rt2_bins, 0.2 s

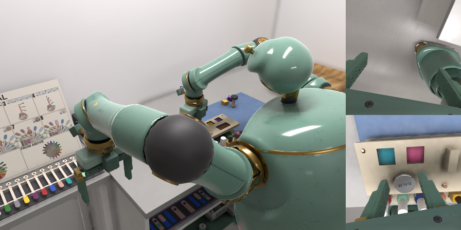R 472 -5 109, 0 0 -100, 12 -99 0, 47. L 328 437 217, 0 0 -100, 0 -100 0, 110. Base. Camera -184 672 745, 64 -56 -52, -66 -75 0

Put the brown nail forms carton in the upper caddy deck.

0 137 127 129 128 128 155 145 128 128 128 128 128 128 0 128 128 128
